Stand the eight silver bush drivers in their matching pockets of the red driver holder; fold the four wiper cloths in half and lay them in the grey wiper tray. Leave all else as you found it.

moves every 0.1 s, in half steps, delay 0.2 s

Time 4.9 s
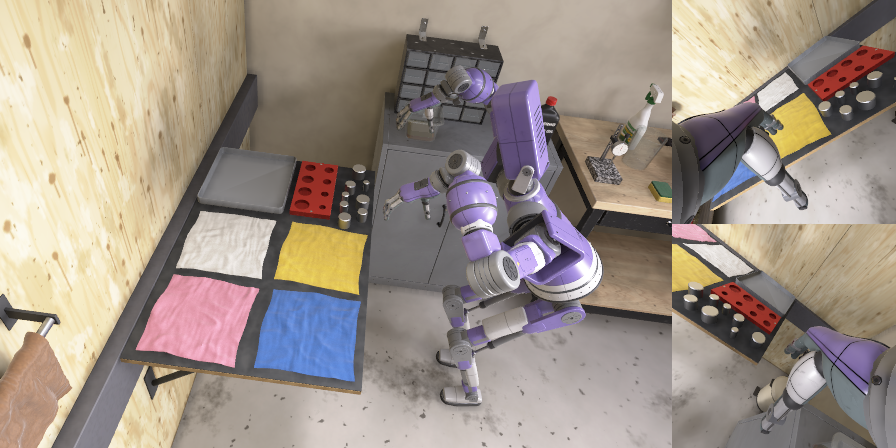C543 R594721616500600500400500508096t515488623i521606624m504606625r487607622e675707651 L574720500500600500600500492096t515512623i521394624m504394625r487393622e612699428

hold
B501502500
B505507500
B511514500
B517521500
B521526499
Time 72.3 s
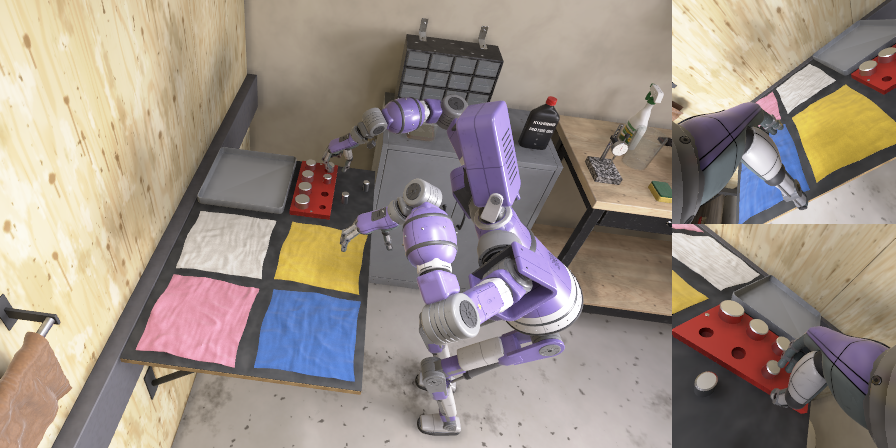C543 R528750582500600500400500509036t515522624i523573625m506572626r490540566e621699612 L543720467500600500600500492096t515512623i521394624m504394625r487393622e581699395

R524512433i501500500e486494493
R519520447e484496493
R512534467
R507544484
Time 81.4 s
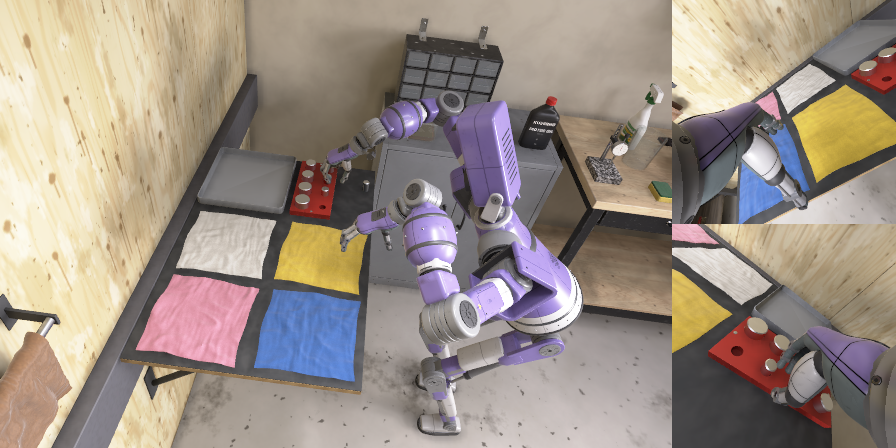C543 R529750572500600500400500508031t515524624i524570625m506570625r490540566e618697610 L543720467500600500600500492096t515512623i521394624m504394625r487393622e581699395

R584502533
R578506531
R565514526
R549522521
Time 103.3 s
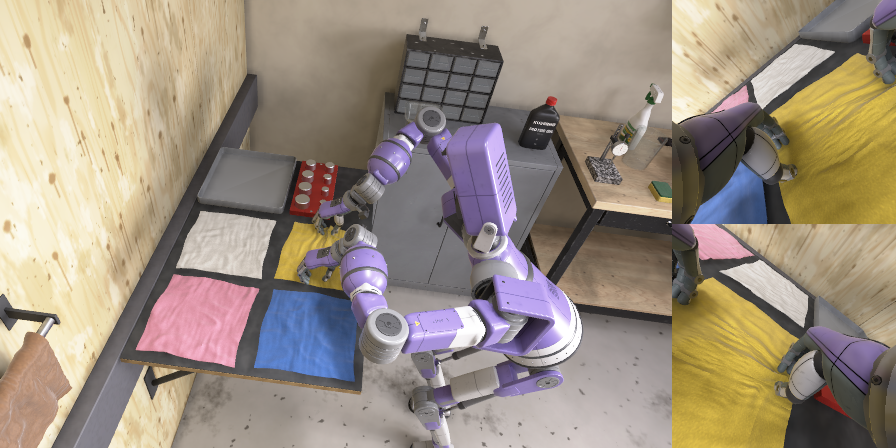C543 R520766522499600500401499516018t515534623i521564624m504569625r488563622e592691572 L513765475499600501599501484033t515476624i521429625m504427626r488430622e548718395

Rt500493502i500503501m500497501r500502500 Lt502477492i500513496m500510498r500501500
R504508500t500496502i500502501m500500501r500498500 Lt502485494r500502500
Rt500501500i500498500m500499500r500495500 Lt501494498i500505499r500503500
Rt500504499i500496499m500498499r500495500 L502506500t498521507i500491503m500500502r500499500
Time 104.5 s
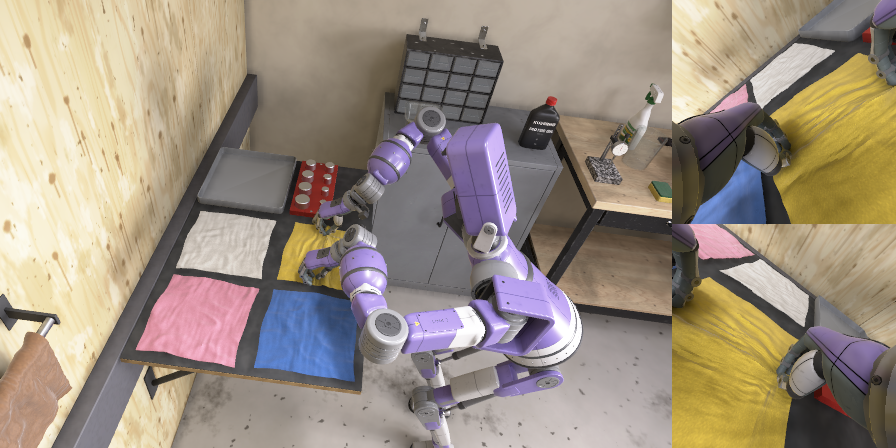C543 R520766522499600500401499516000t516547619i521558623m504563623r488562622e592691572 L513766475500600501599501484000t517451618i521442623m504435623r488438622e548718395

Rt503516492i499484494m500494498 Lt499512507i501499502r500505500
Ri499484494r500497500 Lt499510506r500505500
Rm500495498 Lt500501502i500501501r500505500
Rt503513493i500484493m500494498r500498500 Lt500497501i500503501r500505500
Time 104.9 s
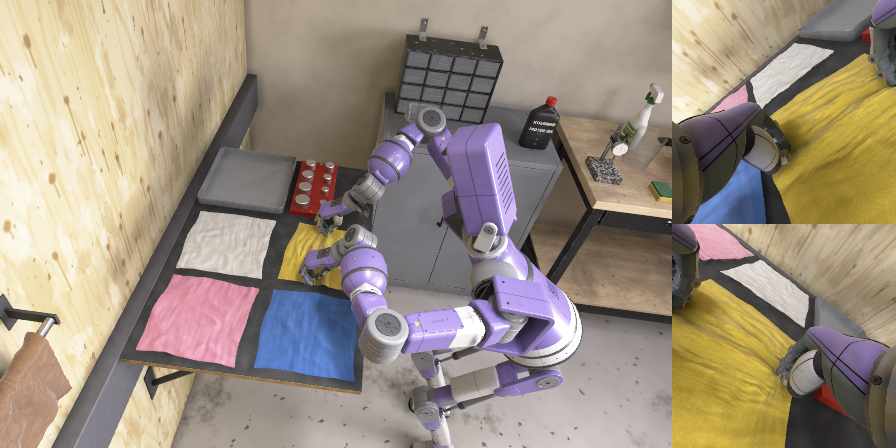C543 R520766522499600500401499516000t516553617i521556623m504559623r488558622e592691572 L513766475499600501599501484006t515460623i521441624m504435624r488442622e548718395

Rt503514493i499483493 Lt500498501i500502501m500501501r500503500
Rm501494498 Lt500508500i500499500m500509501r500495500
R500500502t503515492m501493498r500499500 L500502500t500510499i500498499m500508500
R500498502i498483493r500498500 L500498500t500511498i500497499m500507499
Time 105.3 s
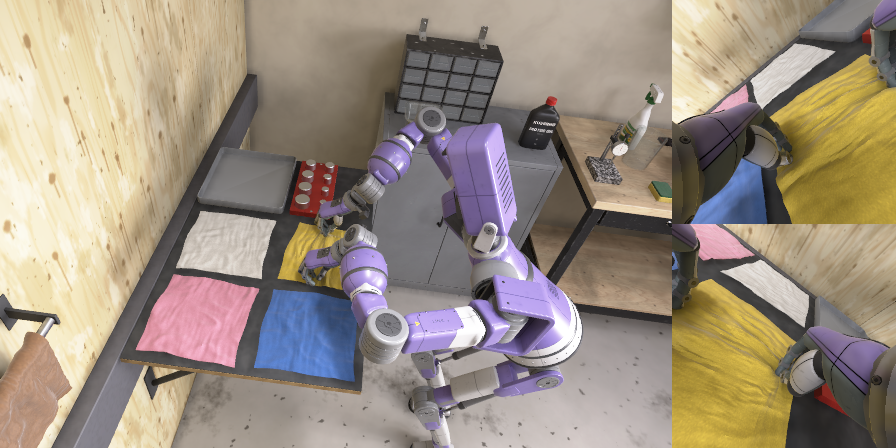C543 R521766522499600500401499516000t515553618i522555624m504559623r488556622e592691572 L513765475499600501599501484005t515459625i521443626m504434625r488447622e548718395

R500494500 L502494500t500503500i500499500m500506499r500499500
R500492500t504516491m501493497 L500490500t500504500i500495500m500498499r500494500
R498490500i497483492m500492497r500499500 L500488500t500508500i500490500m500489500r500491500
R498492500 L500490500t500514500i500485500m500487500r500489500
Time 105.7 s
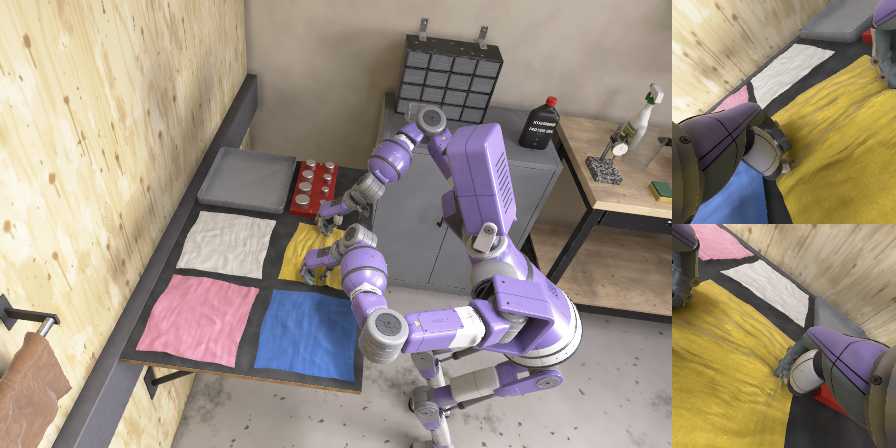C543 R521765522499600500401499516000t515553618i523554624m504558624r488554622e592690572 L513764475499600501599501484012t515468624i521440625m504442625r488440622e548717395

R500492500r500499500 L504492500t500516500i500484500m500485500r500487500
R500492500t502509496i496495498r500498500 L506494500m500488500r500489500
R500494500i496495498m501497499 L506496500t500506500r500491500
R500496500t499483510i497506505m500501503r500495500 L504498500
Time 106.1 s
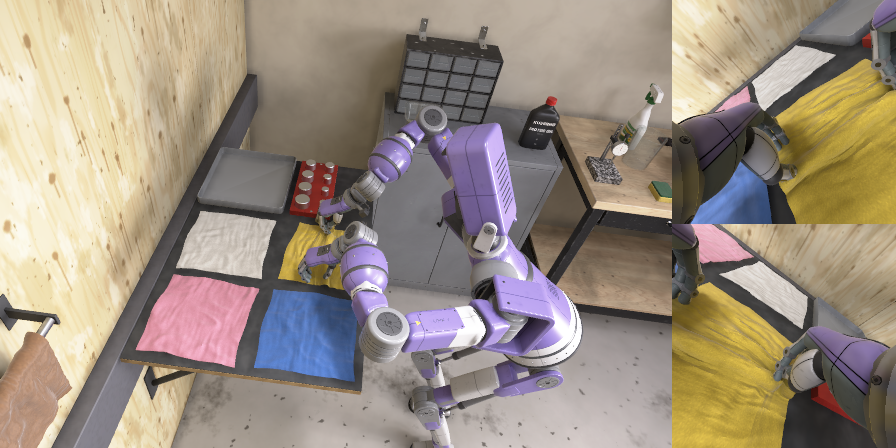C543 R521763522499600500401499516000t516561614i524544620m504552622r488553622e593690572 L513763475500600501599500484042t515482624i521424625m504427625r488427622e548716395

Rr500495500
Rt501484509i499501502m500499502
R500500500t501487507i499495499m501497501
Rt501478507i499506500m501505501r500506499 Lt500504500i500495500m500495500r500495500
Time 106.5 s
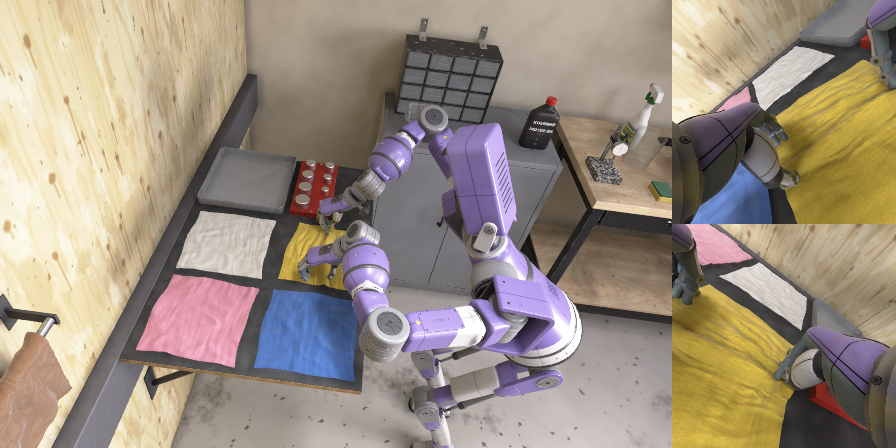C543 R520763522499600500401499516000t514559618i522552626m503552624r488548622e593690572 L514762475500600501599500484050t515486624i521421625m504421625r488420622e548716395

R500500500500498500500t502476505i499507499m501509500r499519502 L500500500500498500500t500510500i500490500m500489500r500490500
Rt502471505i500515499m500515500r500519500 L500500500500496500500t500512500i500488500m500488500r500488500
R502498502500496500500t501464507i499521501m500519501r500518500
Rt500457508i500527502m500524502r501514499 L500500498500498500500
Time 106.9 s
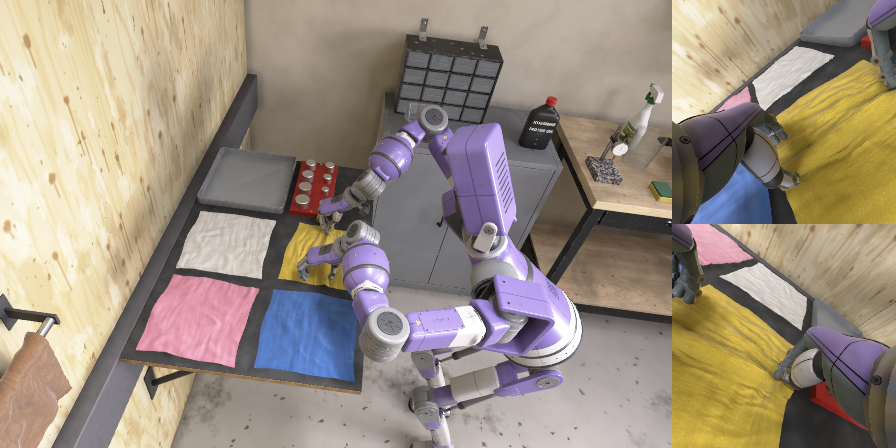C543 R520762522499600500401499515000t514558617i522551624m504553624r487558623e593690572 L514762475500600501599500485063t515492624i521414625m504414625r488413622e548716395

Rt500460509m500519502r500511500
Rt500482501i499511500m500511500r500510500
hold
Rt501497500
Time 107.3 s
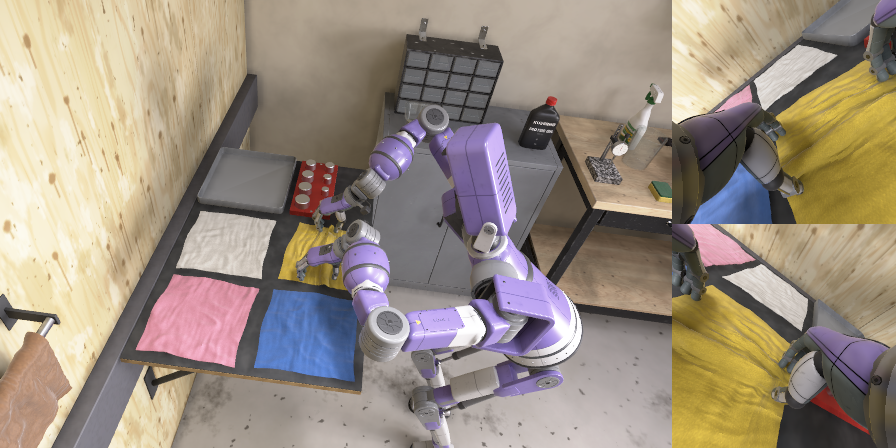C543 R521762522499600500401499514044t514518624i522577625m504576625r488576622e594690572 L514762474500600501599500486075t515498624i521408625m504408625r488408622e548716395

hold
hold
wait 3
R500504500 L500504500
R500512500 L500512502
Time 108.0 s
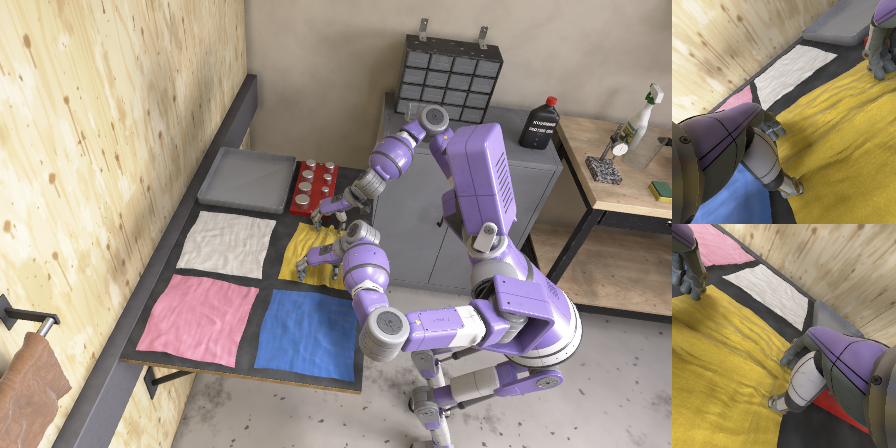C543 R521762522499600500401499514052t515513624i521580625m504580625r488580622e594690572 L514762474500600501599500486075t515498624i521408625m504408625r488408622e548716395

R500518500 L500520502498500502500
R500520500 L500522500
R500518500 L500518500
R500514498 L500512500
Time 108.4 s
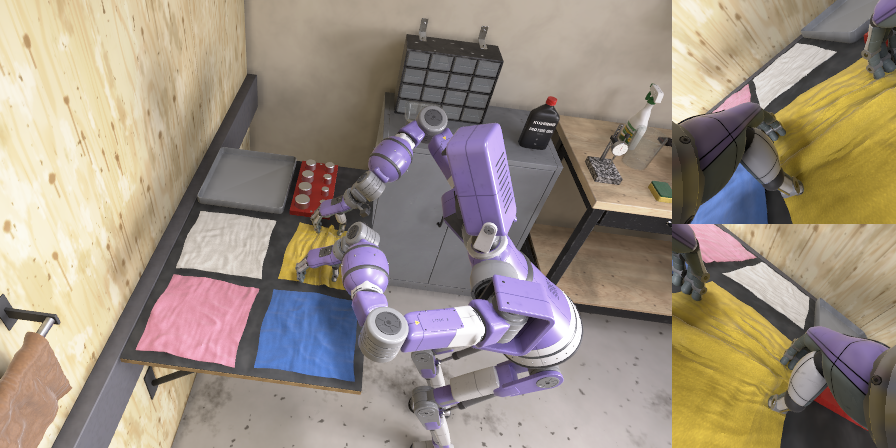C543 R521765522499600500401499514052t515513624i521580625m504580625r488580622e593691572 L514765475499600500599501486075t515498624i521408625m504408625r488408622e548718396

R500514500 L500512500
R500512500
R500510502m501501500 L500510500
Lm501500501
R500508502t502501501m501501501 L500508500
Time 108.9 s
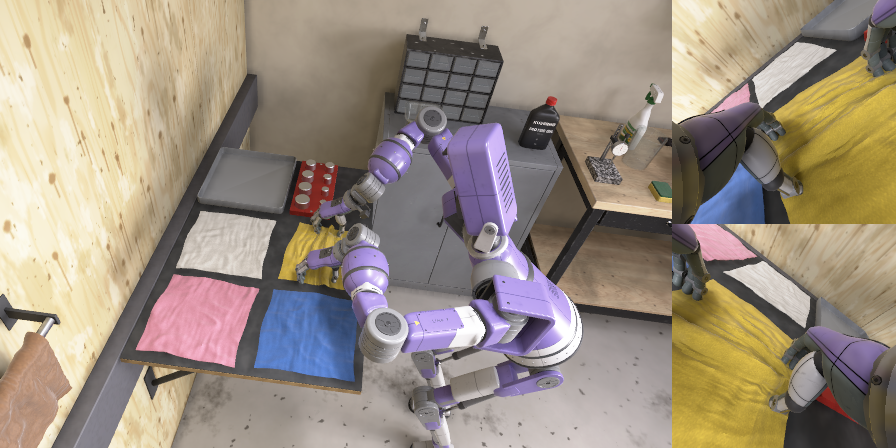C543 R521766522499600500401499514052t514513624i521580625m504580625r488580622e592691572 L514766475499600500599501486075t515499624i521408625m504408625r488408622e548718396

Ri500501500 Lt500499501
Lt500499501
Lm500499501
Rt502500500
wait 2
Rt501502500i500499500m500499500r500496500 Lt500497500i500503501m500502500r500503500
R500508500t501508499i500496500m500498500r500494500 Lm500503500
Rt501514498i500492499m500496499 L500508500
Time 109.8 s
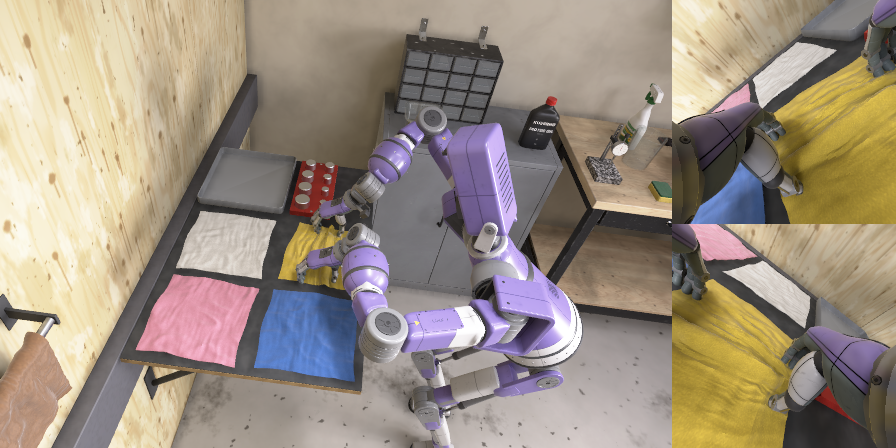C543 R521766522499600500401499514052t515513625i521581625m504580625r488580622e593691572 L514766475498600500599502486075t515498625i521409625m504409626r488408622e548718396

Rt501516498i500492499m500495499 Lt501493501i500504500r500505500
Rt501512498m500494499r500497500 Lt501482500i500509500m500506500
Rt501506499i500497500m500496500r500496500 Lt502473498i500514499m501509499
R498508502t501502500r500497500 Lt502465496i499517499m501511499r500502500
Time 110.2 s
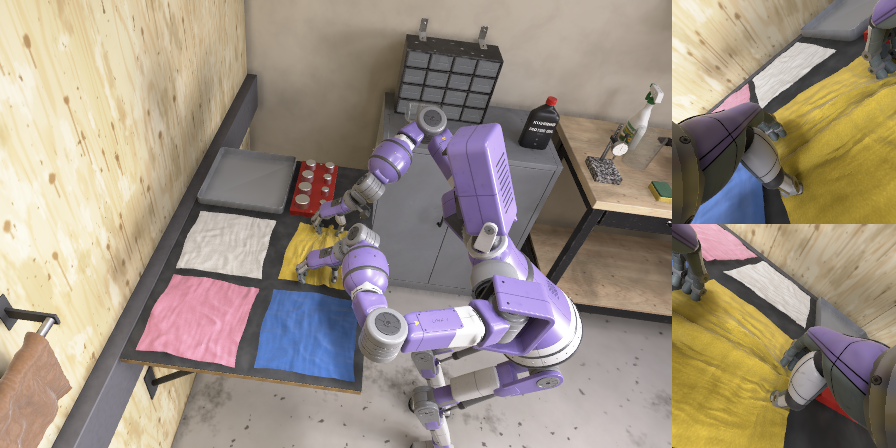C543 R521766522499600500401499513036t515523623i521573624m504576625r488574622e593691572 L514766475499600500599501486071t515497625i521414626m504409625r488413622e548718396

Rt500497501i500501501m500500501r500501500 Lt502467495i499515498m500512499r500505500
R500510500t500495502m500500501r500503500 Lt502475495i500513498m500513499r500511500
Rt500494502 Lt500493498i500510498m500513499r500515500
Rt500493501i500501500r500502500 Lt499504501i500506499m500510500r500515500
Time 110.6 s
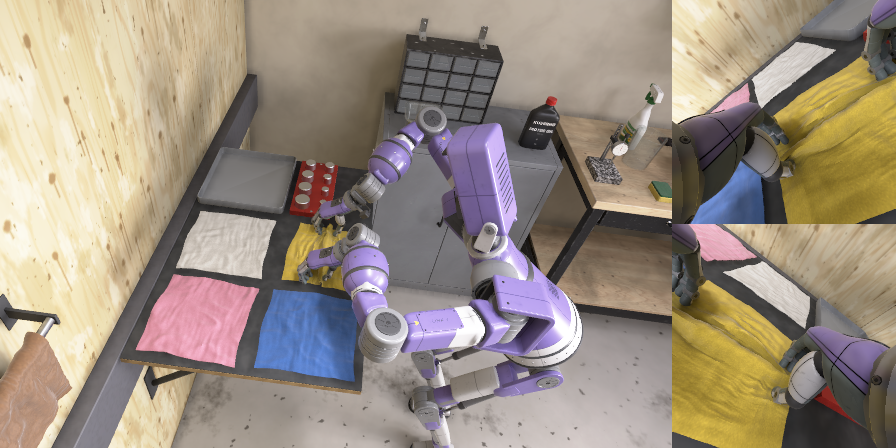C543 R520766522499600500401499514034t515525623i521573625m504574625r488573622e592691572 L514766475498600500599502486022t516463621i520430625m504422624r488419622e548718396

R502510502t500492501i500501500 L500508498t499508502i500502500r500511500
R502508502t500491501 Lt499508502i500499501r500507500
Rt500490501 Lt500506502
Rt500494501i500499500m500500501r500498500 Lt500505502i500498501m500502501r500501500
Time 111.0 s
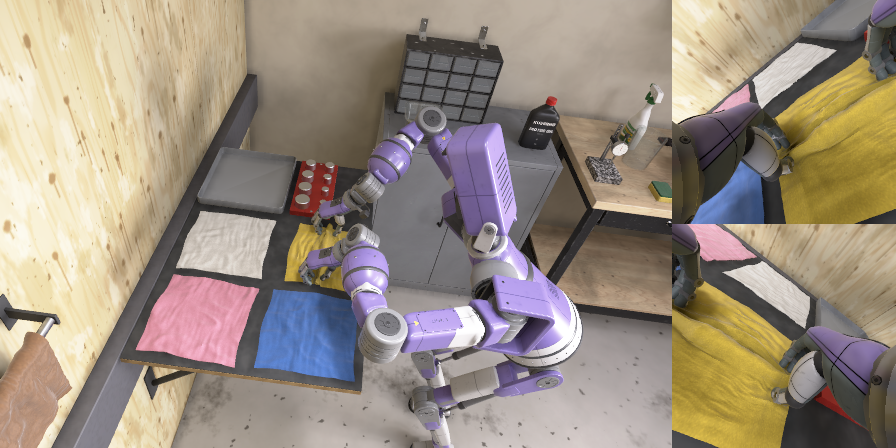C543 R520766522499600500401499514035t515524624i521574625m504573625r488575622e592691572 L513766475498600500599502486020t515468622i521436624m504429624r488435622e548718396

R502510500 Lt500509502i500493501m500498501r500494500
Rt499494501 L502510498t500514502i500487501m500493501r500487500
Rm499500500 Lt500516502i500486501m500491501r500487500
Rt499493501 L502510500t500518502i501487501m500490501r500489500
Lt499519501i501489500m500491500
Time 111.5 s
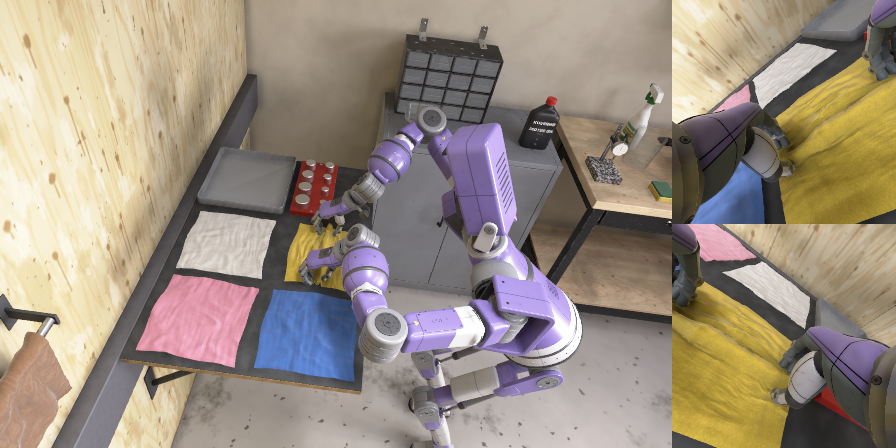C543 R520766522499600500401499514035t515523624i521573625m504573625r488573622e592691572 L514766475498600500599502486027t515471623i521429625m504428625r488427622e548718395

Rt500492501 L502508500t499521500i501492500m500493500
R504508502 Lt500521500i500495500m499495500
Rt500491501 Lt500519500i500501500
Lt500511501i499500500m500497501r500501500
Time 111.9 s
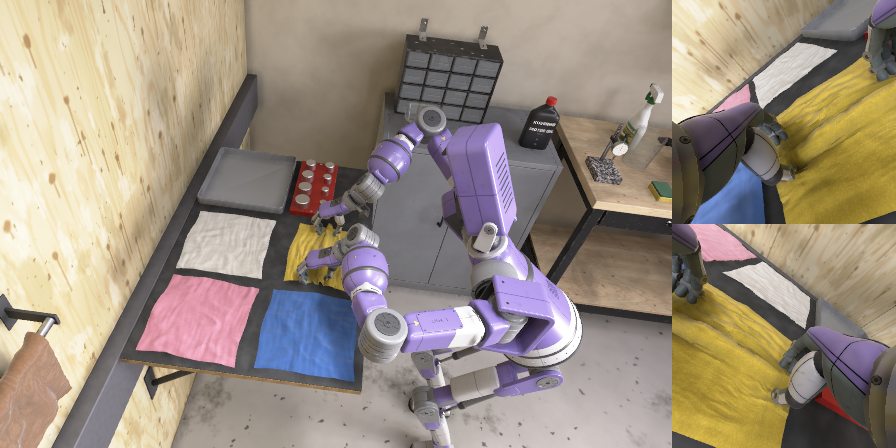C543 R520766522499600500401499513035t515523624i521573625m504573625r488573622e592691572 L513766475498600500599502486049t515482623i521417625m504419625r488420622e548718396

R504510500t500490502m501500501 Lt501496501i500503500m500501500r500503500
Lt501484499i500508500m500504500
Rt500489502 Lt502475496i500513499m500507499
Lr500502499
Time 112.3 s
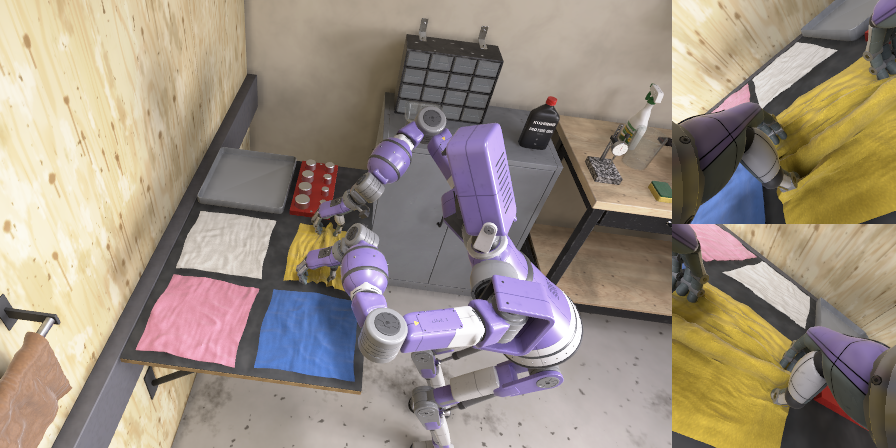C543 R520766522499600500401499514035t515523624i521573625m504573625r488573622e592691572 L514766475499600500599501486054t515487624i521418625m504418625r488421622e548718396

R504510500t500497500m500499499r500497500 Lt502481496i499511498m500508499r500504499
R504510500t500504499i500498500m500498499r500494500 Lt500496500i500509499m500506500r500507500
Rt500510498i500495499m500496499 L504508498t499502501i500507499m500505500r500507500
Rt501516496i500491498m500495499 Lt499506502i500504500r500506500
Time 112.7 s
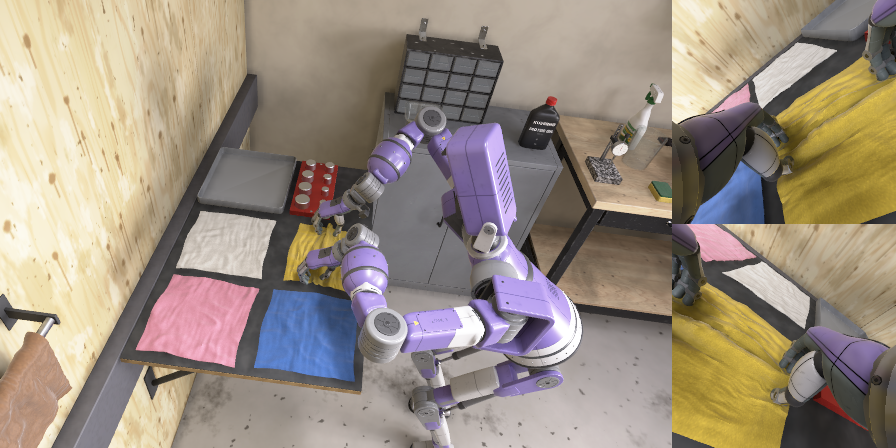C543 R520766522499600500401499514034t515524624i521573625m504572625r488572622e592691572 L513766475498600500599502486021t517462620i521426625m504425624r488425621e548718396

Rt502519495i500490498m500494499 L502510500t499506502r500504500
Rr500499500 Lt499506502i500501500
Rt500505499i500497500r500497500 Lt500505502m500502501
Rt499496502i500500501r500496500 Lt500505502i500499501r500501500
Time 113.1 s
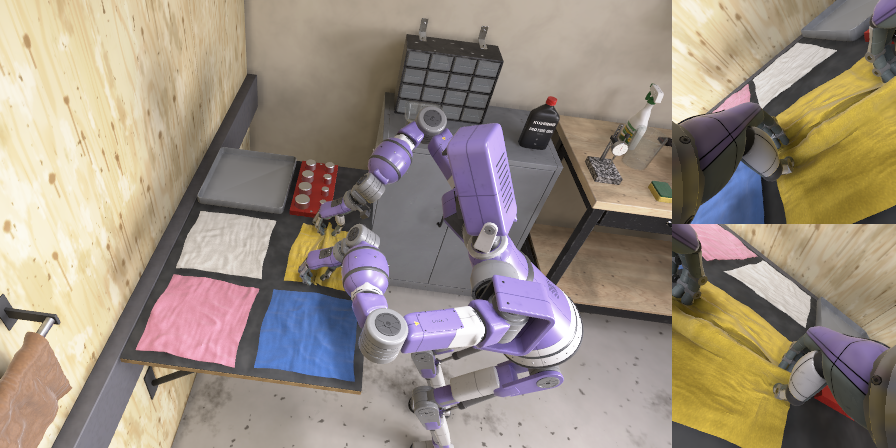C543 R520766522499600500401499513012t516539621i521564623m504567624r488567622e592691572 L513766475498600500599502486023t516467622i521430624m504428624r488432621e548719396

R502508502t499493503i500502501m500499501 Lt500506502
Rt499493503r500497500 Lr500501500
Rt500495502i500503501 L504510498i500500501m500502500r500502500
R502510502t500495502
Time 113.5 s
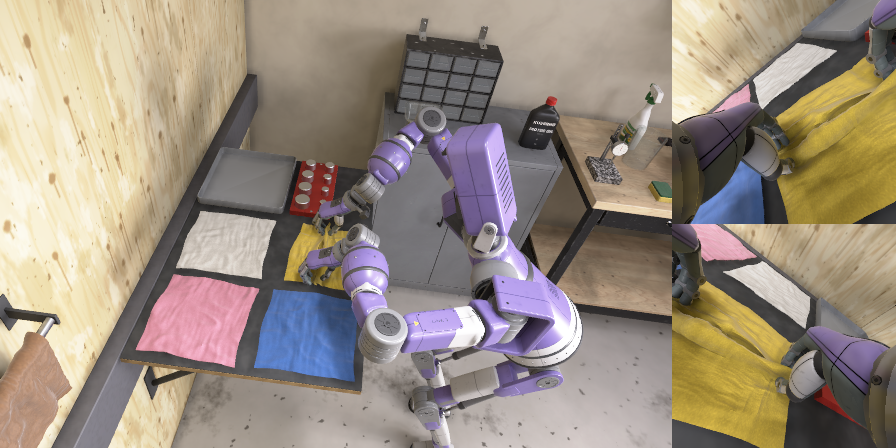C543 R520766522498600500401498513012t516538622i521563624m504566624r488563622e592691572 L513766475498600500599502486024t516468623i521430625m504428625r488433622e548718396

Ri500503501 L502510500r500501500
Rt499493502r500502500 L502510500t499506501r500498500
Rt499492502i500502501r500503500 Lt499504501i500503500m500504500
Rt499491502r500504500 Lt500499500i500504499m500501500r500501500
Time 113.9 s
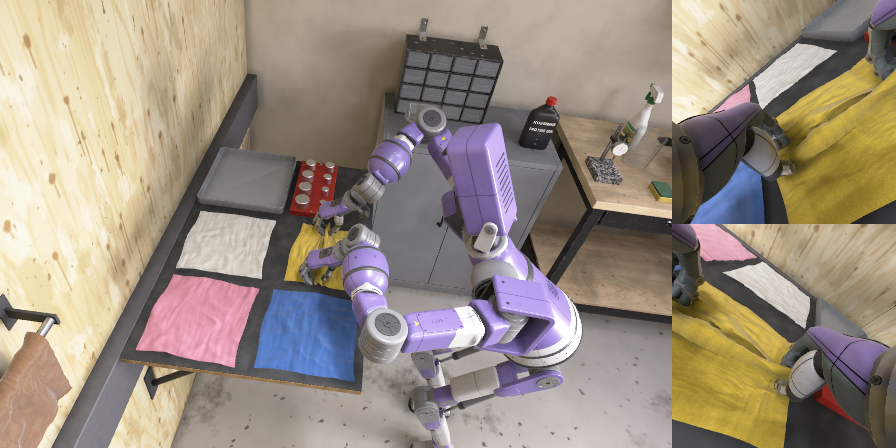C543 R520766522498600500401498513013t516537623i521564624m504566624r488562622e592691572 L514766475498600500599502486025t516470624i521430626m504429625r488434622e548718396

R504510500t499490502m499499501 L502508498t500495499i500506499m500502500
Rt499489502r500501500 Lr500503500
Rt499494502m500500501r500498500 Lt500491498i500508498m500503499
R504510502t500501500i500499500r500495500 L502510500t501485495i500511497m500506498
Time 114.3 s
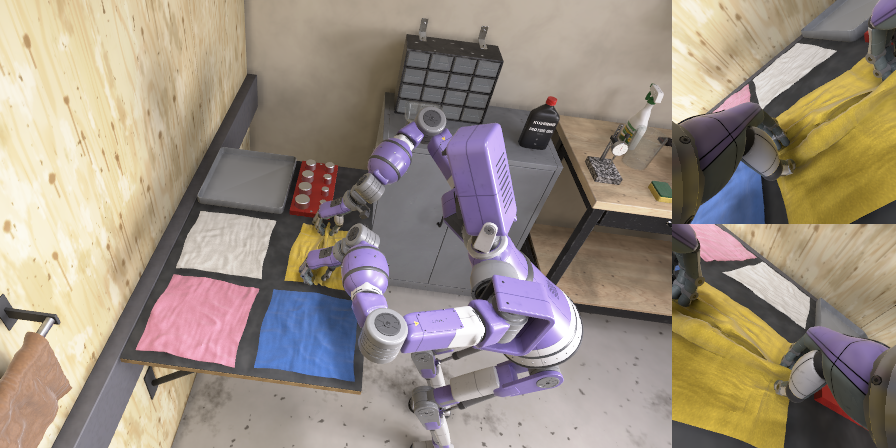C543 R520766522498600500401498513016t515534623i521564625m504566625r488566622e592691572 L514766475498600500599502486021t516467623i521432625m504429625r488435622e548718395

Rt501507498i500496499m500499499 Lt502484494i500512496m500507498
Rt501511497i500494499m500497499 Lt501489496i500508498r500501500
R502508502t502516494i500491497m500495498 Lt502487494i499509497m501508498
Rt502516493i500489496m500494498 Lt502485493i499511496m501508498r500502500
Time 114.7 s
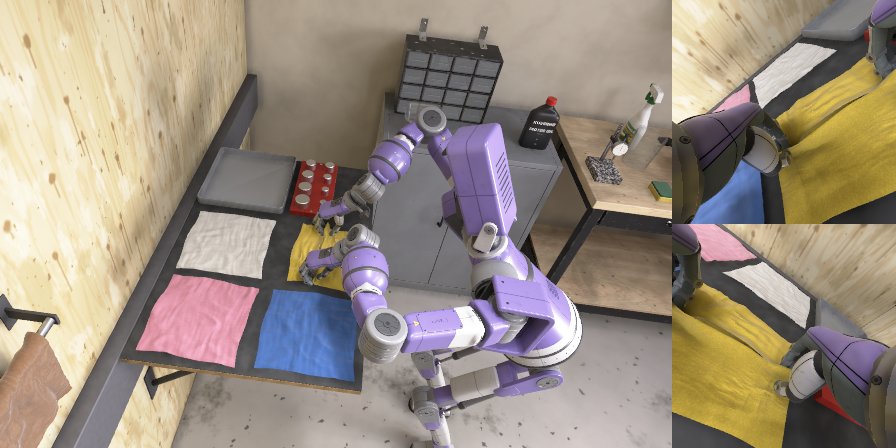C543 R520766522498600500401498513013t516536623i521563625m504566625r488561622e592691572 L513766475498600500599502486004t516455620i521441623m504432624r488436622e548719396

Rt501511496r500499500 Li499511496
R504508500t501507498i499491498m500497500 Lt502486494i500511497r500502500
Rt500506498i499492498 Lt502488495i500511497m500503500r500502500
Rt500504498r500499500 Lt501491496i500509497r500502500
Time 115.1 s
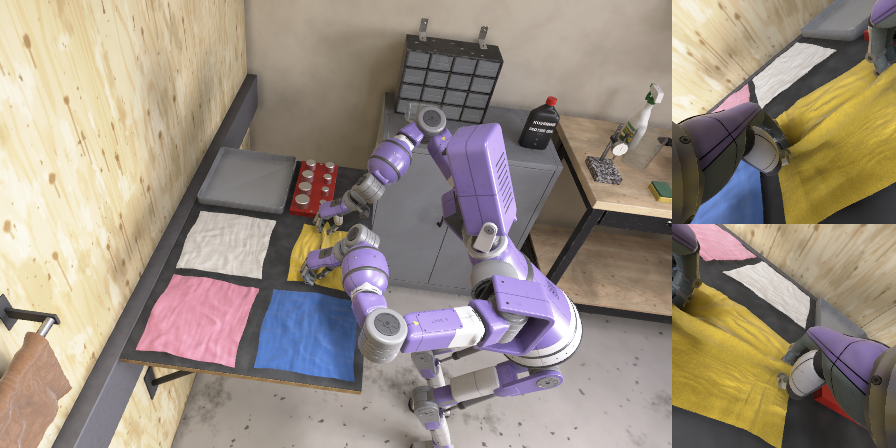C543 R520766522498600500401498514000t516546620i521561624m504562624r488560622e592691572 L514766475498600500599502486001t516454620i521440623m504438623r488438622e548719396

Rt500503499i500493498r500498500 Lt500493498i499508498r500502500
Rt500500501i500495499m500498500 Lt500496499i499507499m500501501r500502500
R502506502t500498501i500496499m500499500 L502504500t500498500i499505499
R502502500t500498501 L502502498t500499500i500504499r500502500
R502496500t500497501i500497500r500499500 L500498498t500502501i500503499
R502490500t500496501i500499500m500500501 L500490498t499504501i500502500m500499500
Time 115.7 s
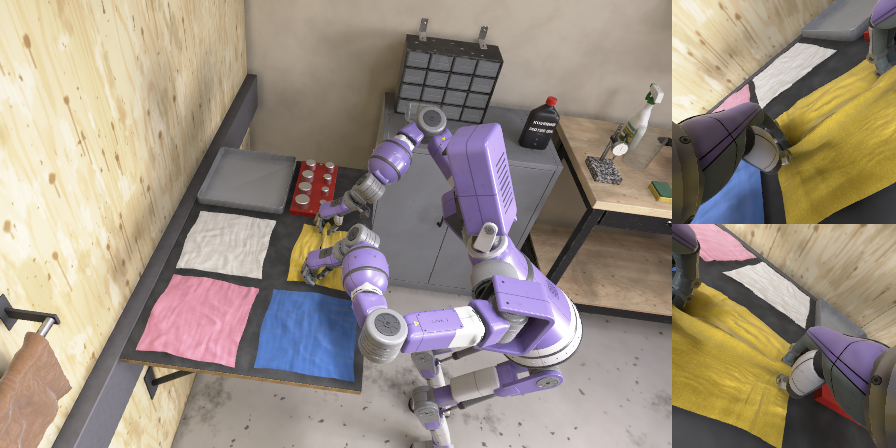C543 R520766522498600500401498514002t516544621i521561624m504561624r488558622e592691572 L514766475498600500599502486001t516455621i521440625m504438624r488441622e548718396

R502484500t500495502i500501501m500501501 L500484500t499505502i500501500
R500480500 L500480500t499504502
R500480500t499492502i500502501r500504500 L500480500t500504502i500499501m500499501
R500480502 L500480500t500507501i500497501m500501501r500496500
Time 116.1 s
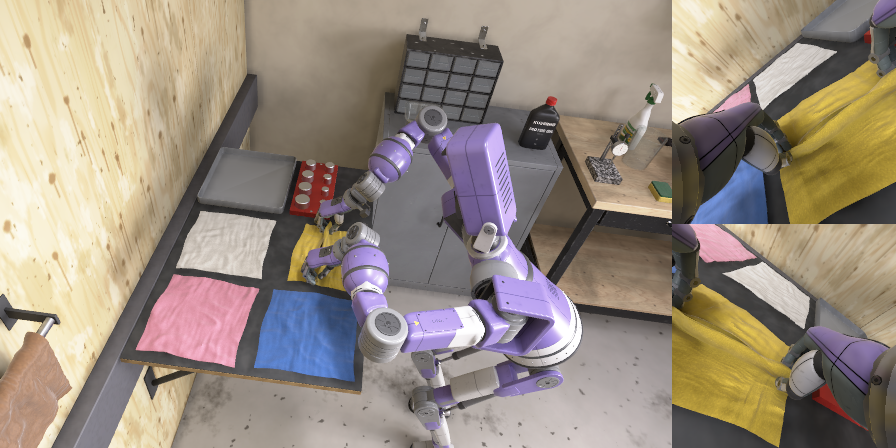C543 R521764522499600500401499514007t516539623i521560625m504562625r488557622e594690572 L514764475499600500599501486005t515460623i521442624m504438624r488442622e548717396

R500484500r500504500 L500484500
Rm500499500
hold
R500500500t500499500i500501500m500501500r500501500 L500500500t500502500i500499500r500498500
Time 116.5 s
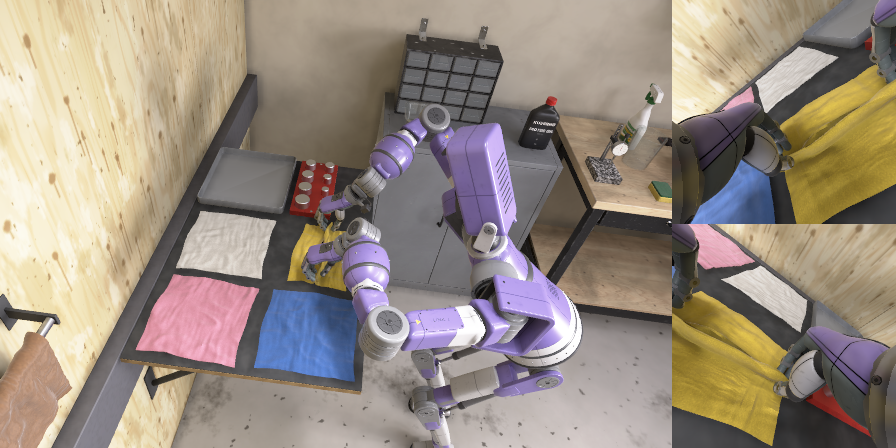C543 R521760522499600500401499514014t515533624i521561625m504562625r488561622e595689572 L514760475499600500599501486012t515466624i521439625m504438625r488439622e548716396

R498500500t500494500i500507500m500506500r500506500 L500500500t500507500i500493500m500494500r500493500
R496500500t500490500i500510500m500510500r500510500 Lt500510500i500490500m500490500r500490500
R494502500500498500500 L498502500500498498500
R492502502
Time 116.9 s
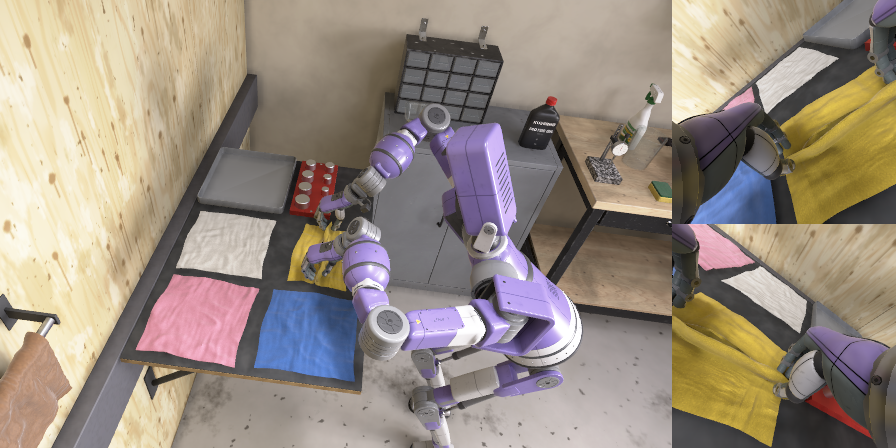C543 R520760522499600500401499514024t515528624i521566625m504566625r488567622e594688572 L514760475499600500599501486024t515472624i521433625m504434625r488433622e548716396

R492502502500498498500
R494502500 L500504500500498500500
R498504500 L500506500
R500506500 L500506500
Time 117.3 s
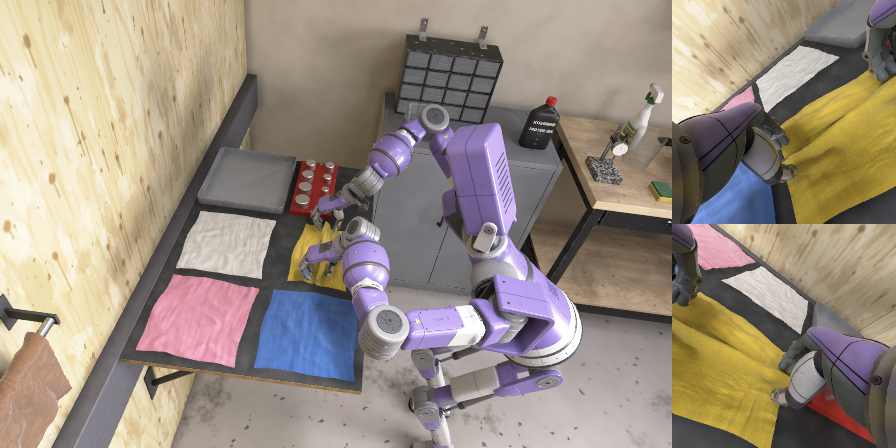C543 R519760522500600500401500512034t515522624i521571625m504571625r488572622e593689571 L514760475500600500599500488033t515477624i521429625m504428625r488428622e548716396

R500508500 L500508500
R500510500 L500510500
R500512500 L500512500
R500514500 L500512500
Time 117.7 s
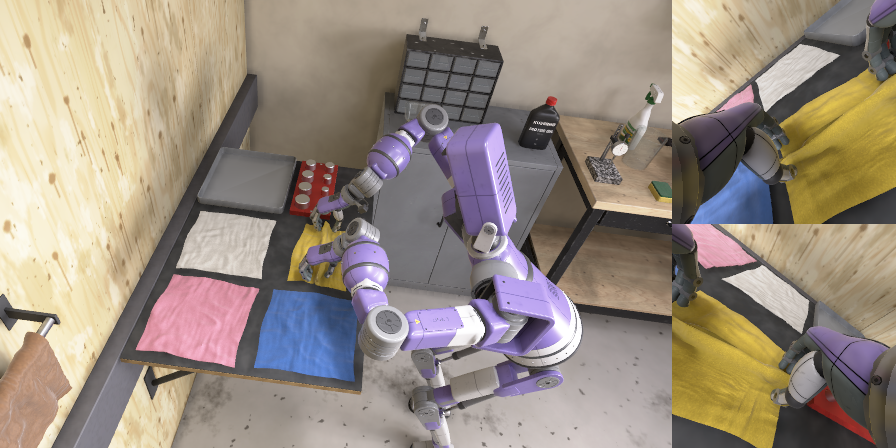C543 R519762522500600500401500512034t515522624i521571625m504571625r488572622e593689571 L514762475500600500599500488034t515477624i521429625m504428625r488428622e548717396

R500512500 L500512500
R500512500 L500512500
R500510500 L500510500
R500508500 L500508500
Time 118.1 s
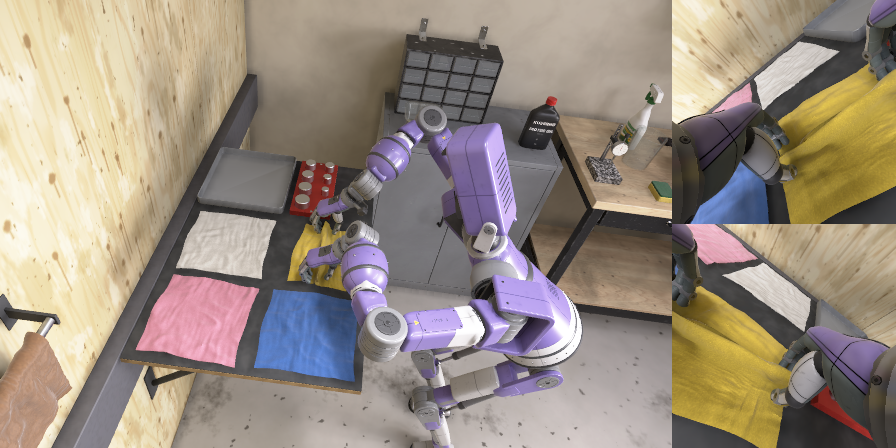C543 R519764522500600500401500512034t515522624i521571625m504571625r488572622e592690571 L514764474500600500599500488034t515477624i521429625m504428625r488428622e548718396

hold
hold
Rt500502500i500499500m500499500r500498500 Lt500499500i500501500m500501500r500501500
Rt500506500i500495500m500495500r500494500 Lt500496500i500505500m500505500r500505500
hold
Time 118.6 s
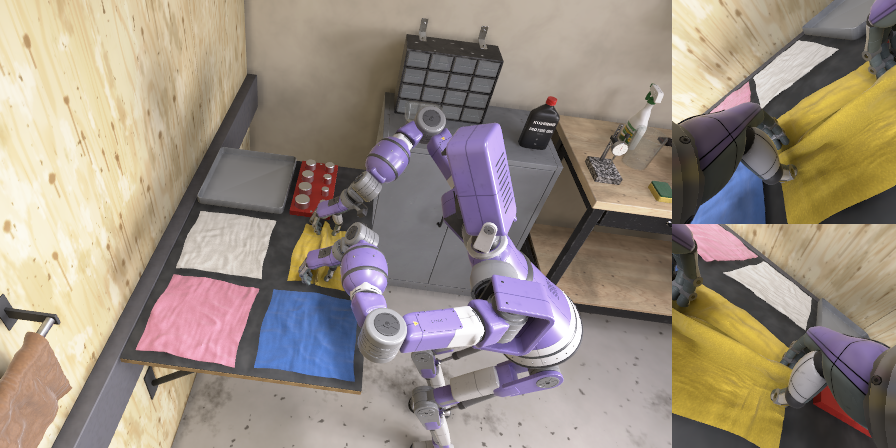C543 R519765522500600500401500512034t515522624i521571625m504571625r488572622e592690571 L514765475500600500599500488033t515477624i521429625m504429625r488428622e548719396

Rt500505500i500495500m500495500r500494500 Lt500496500i500505500m500505500r500505500
Rt500505500i500495500m500495500r500494500 Lt500497500i500505500m500505500r500505500
Rt500504500i500495500m500495500r500494500 Lt500497500i500505500m500505500r500505500
Rt500504500i500495500m500495500r500494500 Lt500497500i500506500m500505500r500505500
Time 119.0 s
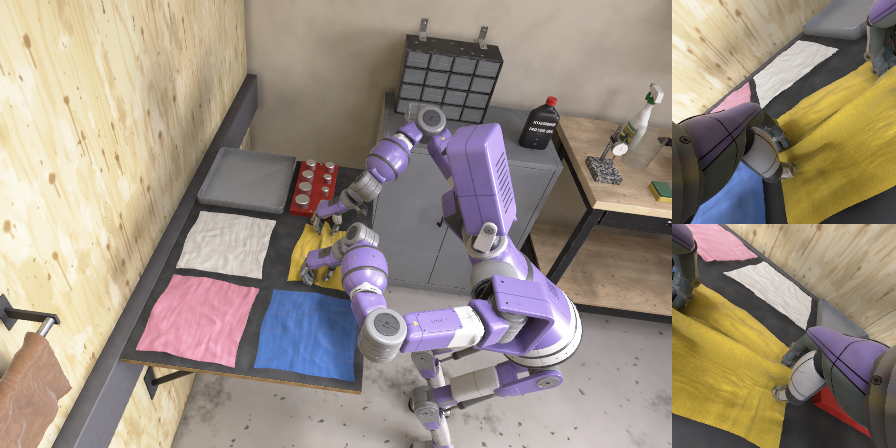C543 R519765522500600500401500512021t515529624i521565626m504565625r488564622e592690571 L514765474500600500599500488023t515473624i521435626m504434625r488435622e548719396

Rt500504500i500494500m500495500r500494500 Lt500496500i500506500m500506500r500505500
Rt500505500i500494500m500495500r500494500 Li500506500m500506500r500505500
Rt500505500i500494500m500495500r500494500 Lt500496501i500506500m500506500r500505500
Rt500505500i500494500m500495500r500494500 Lt500496500i500506499m500506499r500505500
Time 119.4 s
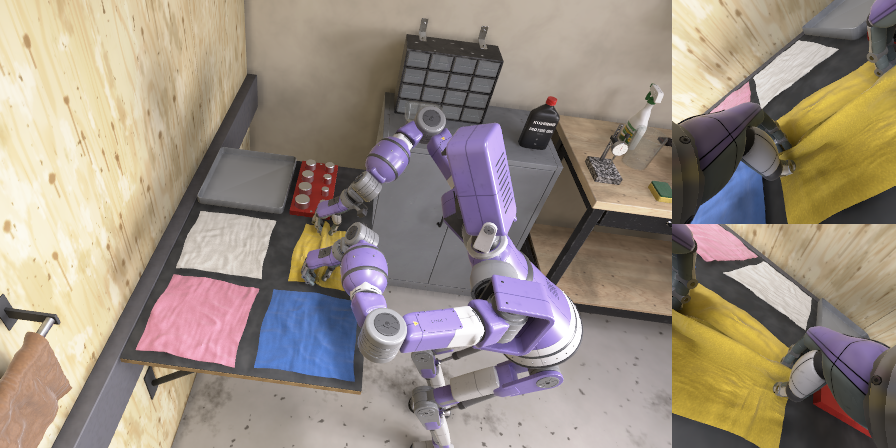C543 R519765522500600500401500512010t515534625i521558626m504559625r488557622e592690571 L514765474500600500599500488013t515469624i521441626m504441626r488441622e548719396

Rt500505500i500494500m500495500r500494499 Lt500495500i500507499m500506499r500505500
Rt500505500i500494499m500495500r500494499 Lt500494500i500506500m500506500r500505500
Rt500506500i500493498m500495500 Li500505500m500505500r500505500
Rt500508499m500494499 Lt500493500i500506499m500505500r500505500
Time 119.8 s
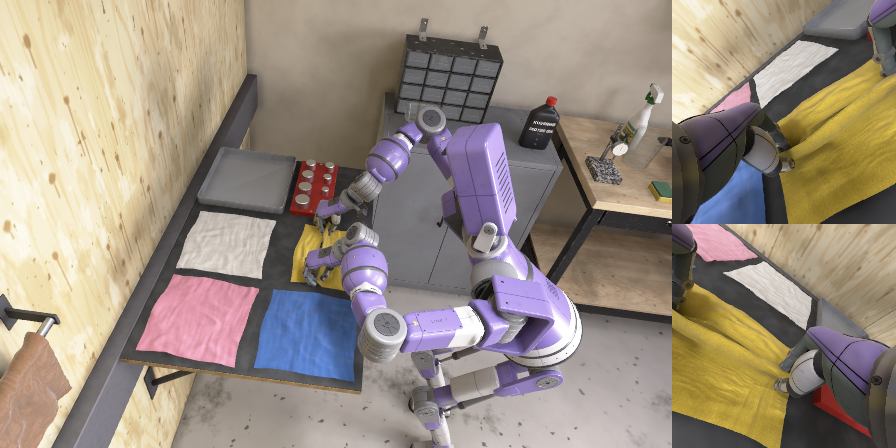C543 R519765522500600500401500512001t515537625i521553626m504554626r487549621e592690571 L514765475500600500599500488004t515466625i521447626m504447626r488447622e548719396

Rt500505499i500495499m500495499 Lt500494499i500504499m500503499r500505500
Rt501512496i499493498m501496498 Lt500487496i499507497m500505497
Rt501518494i499490496m501494497 Lt501481494i499510496m500507497
Rt502522492i498489495m501493496 Lt501479493i498512496m500507497
